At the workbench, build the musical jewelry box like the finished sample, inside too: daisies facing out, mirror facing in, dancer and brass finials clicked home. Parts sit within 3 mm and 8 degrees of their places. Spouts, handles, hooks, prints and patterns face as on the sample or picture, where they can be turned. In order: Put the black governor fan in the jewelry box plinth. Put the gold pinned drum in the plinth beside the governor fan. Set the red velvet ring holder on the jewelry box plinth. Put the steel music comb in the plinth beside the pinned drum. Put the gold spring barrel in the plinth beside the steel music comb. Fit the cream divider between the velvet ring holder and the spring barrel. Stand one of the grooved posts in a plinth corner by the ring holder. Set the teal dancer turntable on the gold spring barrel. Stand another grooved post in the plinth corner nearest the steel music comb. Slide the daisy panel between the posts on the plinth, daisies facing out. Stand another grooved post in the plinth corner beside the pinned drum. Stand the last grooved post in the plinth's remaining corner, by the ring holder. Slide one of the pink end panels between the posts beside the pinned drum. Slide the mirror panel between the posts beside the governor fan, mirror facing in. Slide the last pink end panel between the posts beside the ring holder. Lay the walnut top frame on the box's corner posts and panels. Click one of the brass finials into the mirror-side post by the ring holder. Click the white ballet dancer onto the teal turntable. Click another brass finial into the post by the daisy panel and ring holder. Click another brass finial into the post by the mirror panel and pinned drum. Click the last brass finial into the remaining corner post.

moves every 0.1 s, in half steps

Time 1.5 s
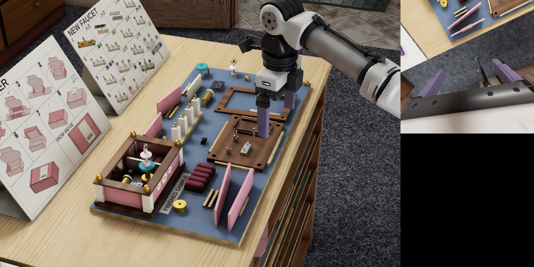C535 R537689533500600500552500585110e603654476

hold
Re495510498
Re486526496
hold
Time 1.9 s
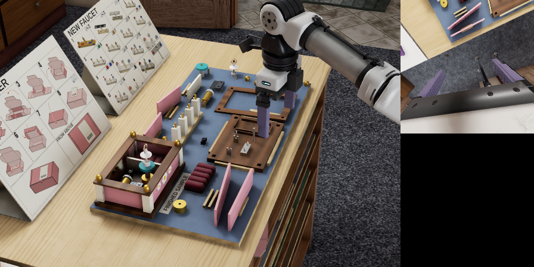C535 R537689533500600500552500585110e601656475

hold
hold
hold
B505497500
B516491500
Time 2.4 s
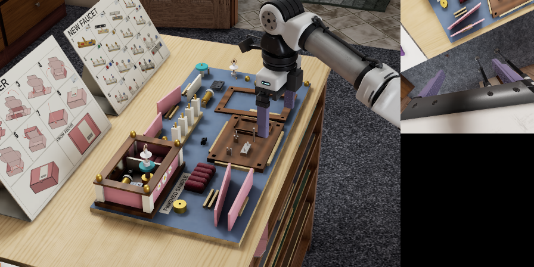C535 R537689534500600500552500585110e601657475

B530483500
B542476500
B551471500
B555469500
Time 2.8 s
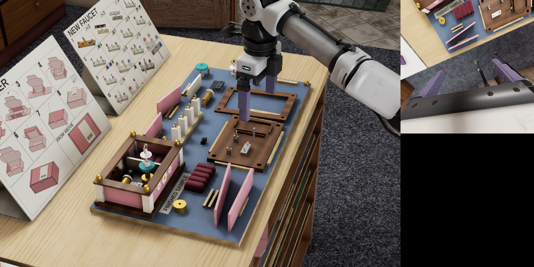C535 R527689551500600500552500585110e592657490

B555469500
B551471500
B543476500
B532482500
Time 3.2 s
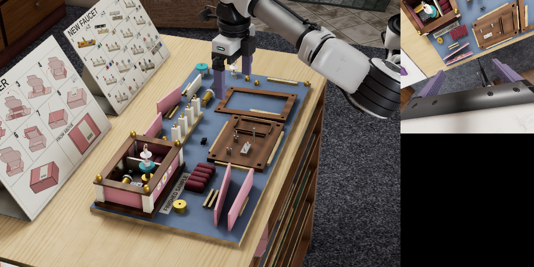C535 R517689570500600500552500585110e581657511

B518490500
hold
hold
hold
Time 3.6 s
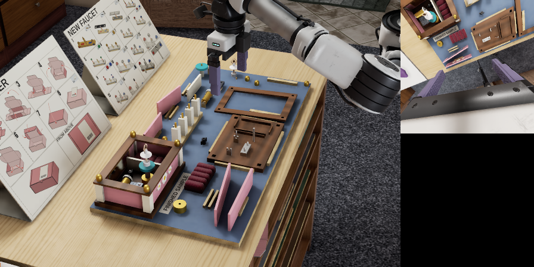C535 R514689574500600500552500585110e578657516

hold
hold
hold
hold
E502502
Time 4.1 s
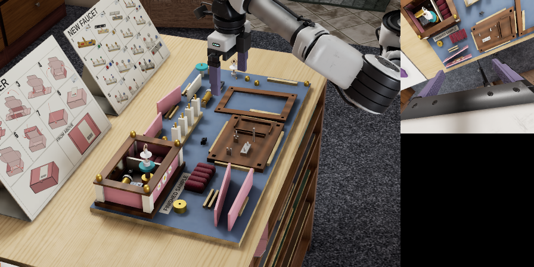C535 R514689574500600500552500585110e578657515

E518518
E545545
E570570
E578578
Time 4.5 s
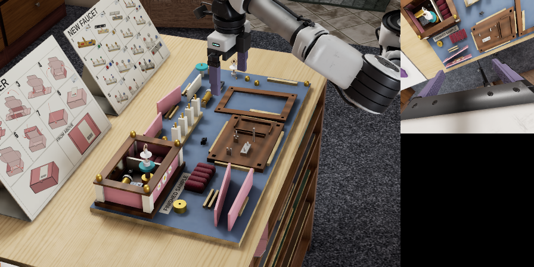C535 R514689574500600500552500585110e578657515

E562562
hold
hold
hold
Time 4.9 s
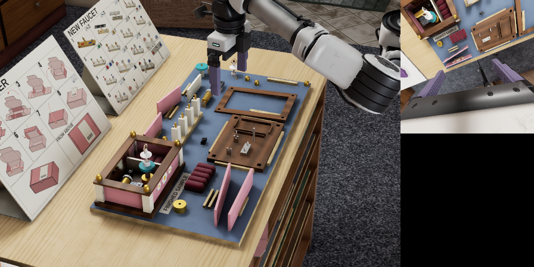C535 R514689574500600500552500585110e578657515

hold
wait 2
R499500504500496500500
R495500509500490500500
R491514522500478500500
